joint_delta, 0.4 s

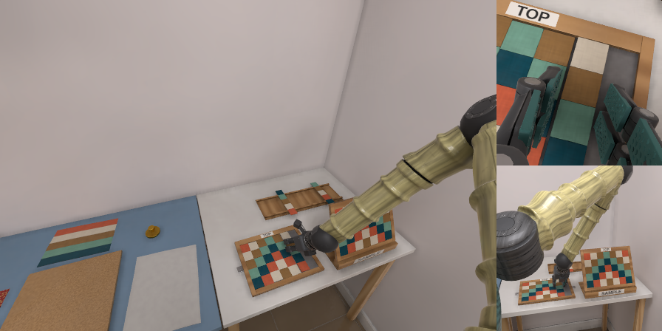R joints 117 33 17 122 7 30 130, 673 -216 39, 51 22 -83, 29 -95 -8, 45. Torso joints 735. Base. Camera 139 -4 802, 83 -3 -56, -4 -100 0

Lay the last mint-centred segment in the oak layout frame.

R498496504504504507501500 B500500500
